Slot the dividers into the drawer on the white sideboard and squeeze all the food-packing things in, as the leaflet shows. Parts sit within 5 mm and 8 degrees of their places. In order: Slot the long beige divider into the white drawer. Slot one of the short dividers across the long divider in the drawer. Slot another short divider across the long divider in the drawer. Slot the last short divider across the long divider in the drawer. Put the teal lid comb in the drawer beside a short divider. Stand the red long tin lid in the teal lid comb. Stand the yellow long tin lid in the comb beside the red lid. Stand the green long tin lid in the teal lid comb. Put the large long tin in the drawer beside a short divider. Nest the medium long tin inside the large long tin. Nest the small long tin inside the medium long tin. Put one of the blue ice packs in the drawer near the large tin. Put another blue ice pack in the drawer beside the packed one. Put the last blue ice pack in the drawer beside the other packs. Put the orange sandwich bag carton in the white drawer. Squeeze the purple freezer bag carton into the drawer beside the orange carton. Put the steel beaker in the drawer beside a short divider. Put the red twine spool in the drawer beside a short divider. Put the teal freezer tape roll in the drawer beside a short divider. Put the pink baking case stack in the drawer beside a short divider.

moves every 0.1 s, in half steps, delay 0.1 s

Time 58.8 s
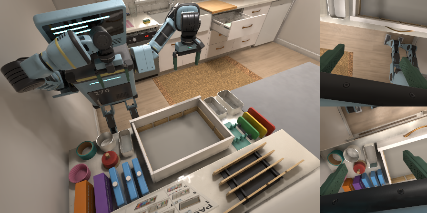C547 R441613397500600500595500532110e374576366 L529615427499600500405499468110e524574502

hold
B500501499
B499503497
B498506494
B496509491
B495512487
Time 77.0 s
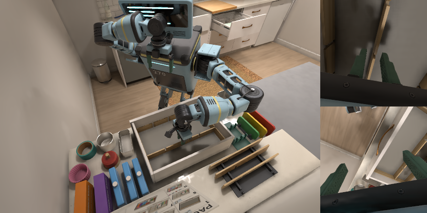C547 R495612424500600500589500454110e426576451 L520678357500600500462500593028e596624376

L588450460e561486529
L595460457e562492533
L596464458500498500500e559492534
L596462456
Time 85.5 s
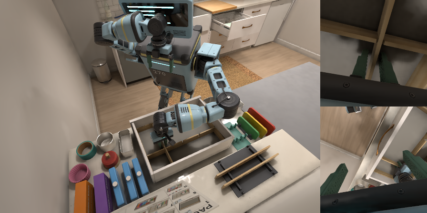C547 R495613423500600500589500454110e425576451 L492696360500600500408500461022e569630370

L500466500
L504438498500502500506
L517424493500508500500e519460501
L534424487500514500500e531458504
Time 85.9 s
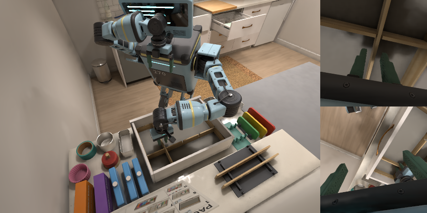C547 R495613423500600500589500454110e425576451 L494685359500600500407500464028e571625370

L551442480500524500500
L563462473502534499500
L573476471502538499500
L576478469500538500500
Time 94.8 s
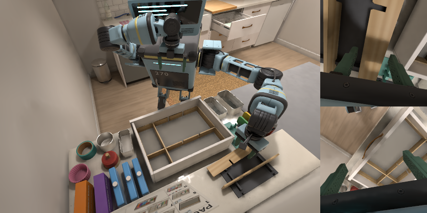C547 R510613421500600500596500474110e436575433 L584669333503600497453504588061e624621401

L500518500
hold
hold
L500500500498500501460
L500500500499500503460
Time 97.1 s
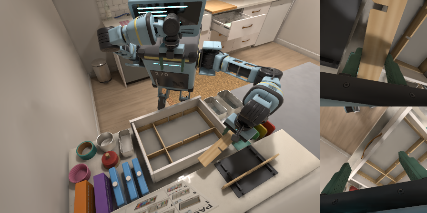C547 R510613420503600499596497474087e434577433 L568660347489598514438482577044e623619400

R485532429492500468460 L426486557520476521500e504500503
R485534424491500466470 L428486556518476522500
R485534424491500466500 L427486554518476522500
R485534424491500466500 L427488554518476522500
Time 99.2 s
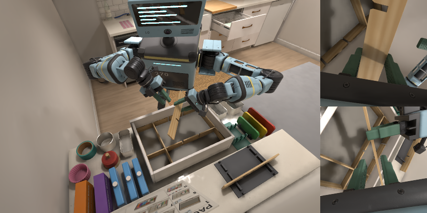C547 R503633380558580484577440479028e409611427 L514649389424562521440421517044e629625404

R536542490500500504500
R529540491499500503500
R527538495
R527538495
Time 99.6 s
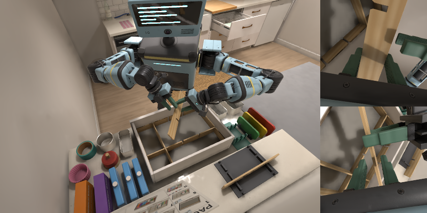C547 R510641378556582484579442478028e414613424 L515649389424562521440421517044e629625404

R524534494
R513522495
hold
hold
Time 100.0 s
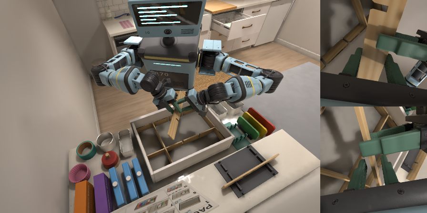C547 R514648377555582484579442478028e417617422 L515649389424562521440421517044e629625404

R500498500500500500471
hold
hold
hold
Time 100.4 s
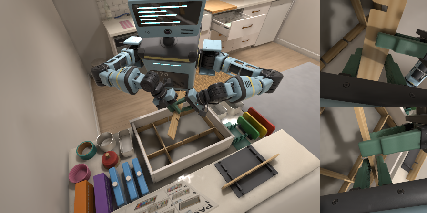C547 R514648377555582484579442478006e417617422 L515649389424562521441421517044e629625405

hold
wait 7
L500500500500500500517
hold
hold
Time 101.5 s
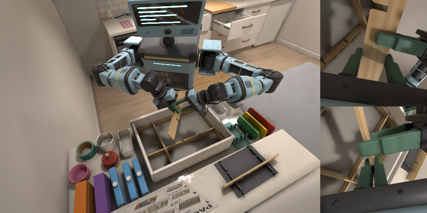C547 R514648377555582484579442478005e417617422 L514649389424562521441421517052e629625405

hold
L502498499
L518484495
L537470489
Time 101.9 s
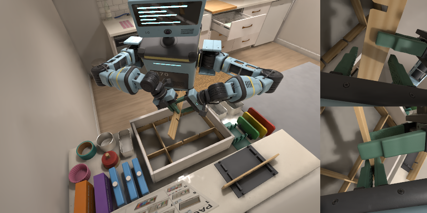C547 R514648377555582484579442478005e417617422 L515649389424562521441421517061e629625405

L548462488
L550460487
L544464488
L536470490
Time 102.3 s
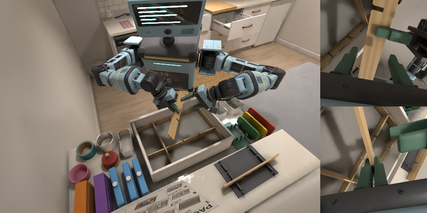C547 R514648377555582484579442478005e417617422 L525641386424562521441421517061e634624409

L520484494
hold
L500500500
hold
L504502503
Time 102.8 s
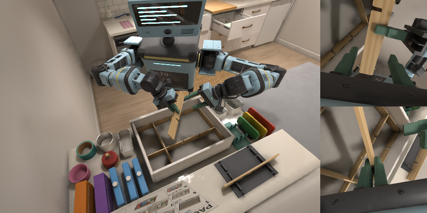C547 R514648377555582484579442478005e417617422 L529638385424562521440421517061e635623412

L521508505498500492500
L541514510495500482500
L559520517493500474500
L572524521493500470500
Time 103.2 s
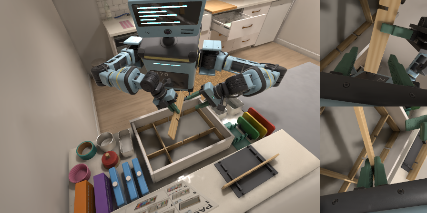C547 R514648377555582484579442478005e417617422 L535640386430568519434427519061e638623415

L579526521491500466500
R500502500501500502500 L580526519490500464500
R501506497502496508500 L580524519490500464500
R503510494504492516500 L581524520493500465500
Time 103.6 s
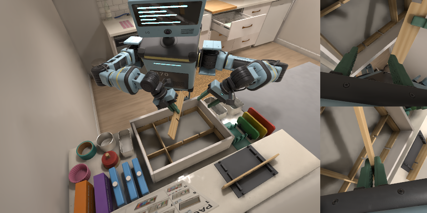C547 R514648377555582485579443478005e418617422 L549645390446583514420444522061e642622421

R506512490505488522500 L581524520493500465500
R507514487506486528500 L581524520491502466500
R504518486505484531500 L581524520490502464500
R505518488503484532500 L581522520490500464500
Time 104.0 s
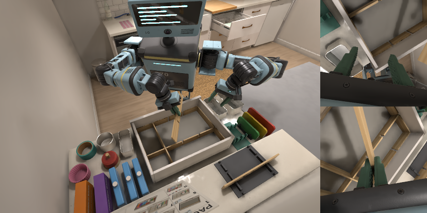C547 R515651375543590492588457483005e427614419 L567650394469595508409468525061e647623429

R502518487503484530500 L577520518492500468500
R502518487503484530500 L570518517493500470500
R501518488501484531500 L555514514494500476500
R502518490499484532500 L539510509496500484500
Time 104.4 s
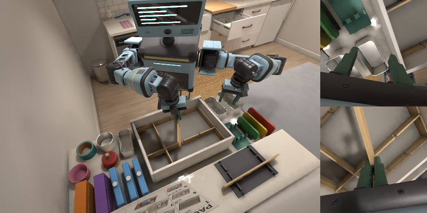C547 R516654372522598499597478494005e441610416 L584654397492600502404492527061e650624437

R502520490499486528500 L521506505498500492500
R502526490499488523500 L506502503500500496500
R503542489
R506558490
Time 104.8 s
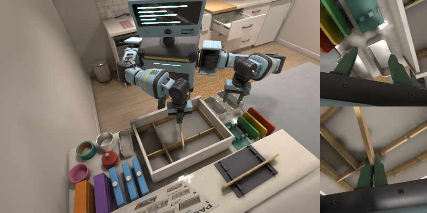C547 R516659370501600500600499504005e454609416 L589655399500600500404500527061e651624440

R503566494500500500500
R501566497
R501560502
R501548502
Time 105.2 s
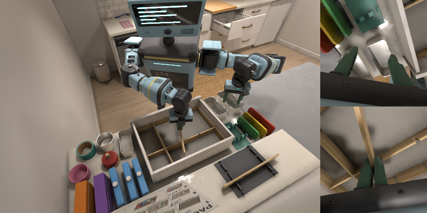C547 R517673369499600500600501505005e456616415 L589655399501600500404501527061e651624439

R500528500
hold
hold
hold
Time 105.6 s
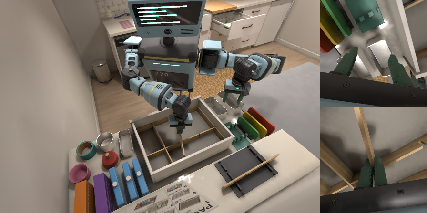C547 R517679369499600500600501505005e456620415 L589655399501600500404501527061e651624439

hold
R500498500500492500500
R500498500500482500500
R500500500500474500500
R499500498500472500500
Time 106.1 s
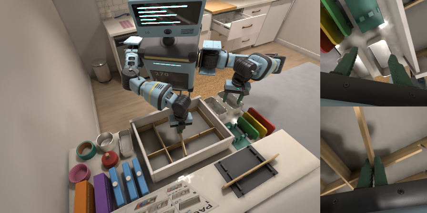C547 R517679369499600500599501514005e456620415 L589655399501600500404501527061e651624439

R499500498500472500500
R500500500500472500500
R498500501500476500500
R498498501500484500500
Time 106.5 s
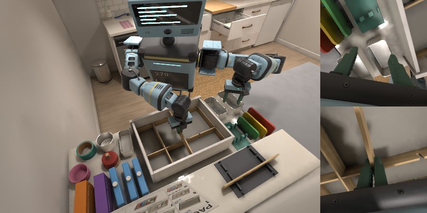C547 R517679369500600500594501534005e456621415 L589655399501600500404501527061e651624439

R500498500500492500500
hold
hold
R500500500
R500502500
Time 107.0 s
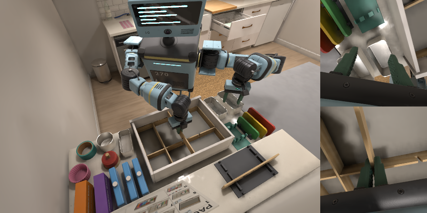C547 R517679369500600500592501539005e456621415 L589655399501600500404501527061e651624439

R500510500
R500520500
R500524500
R500526500
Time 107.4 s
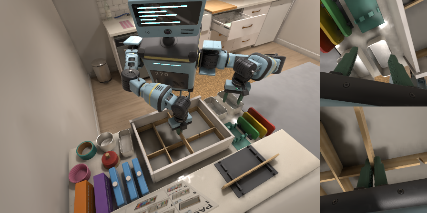C547 R517682369499600500592501539005e456622415 L589655399501600500404501527061e651624439

R500534500500500500500
R500542500
R499546498
R499542498
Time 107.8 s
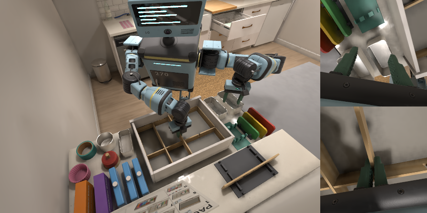C547 R517690369499600500592501539005e456626415 L589655399501600500404501527061e651624439

R500526500
hold
hold
hold
R500508500500500500517
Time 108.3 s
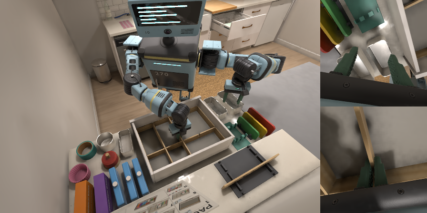C547 R517693369499600500592501539005e457629415 L589655399501600500404501527061e651624439

hold
R500506500
hold
R500482500 L500500487500504500467
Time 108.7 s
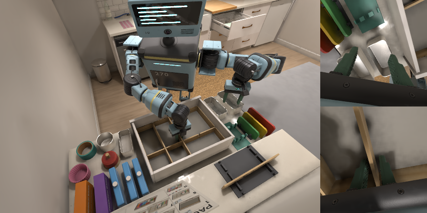C547 R517694369499600500592501539022e456629415 L589655399501600500404501527061e651624439

R500454500 L499500460500512500500
R497424499 L498500433500518500500
R495406503 L497498413500524500500
R478410514 L496498403500528500500
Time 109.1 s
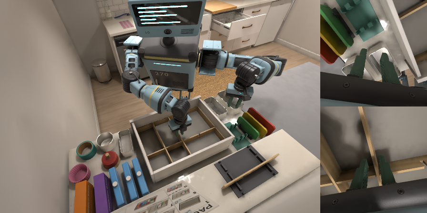C547 R516683369500600500592501539022e456624415 L589655389500600500407500536028e649624434

R452428534 L498498397500530500500
R427452550 L497498395498530501500
R414474559 L497498395497530499500e462494441
R410486561e391476524 L497496395497530499500
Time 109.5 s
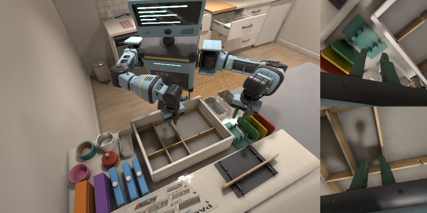C547 R505669377499600499592501539022e442615416 L588655367499600501417499556028e642624420

R411490563e396482530 L498496397499530498500
R411488563e397490536 L498498397499530498500
R409490564e403492543 L498500394497530499500
R408490562 L498498394497530499500
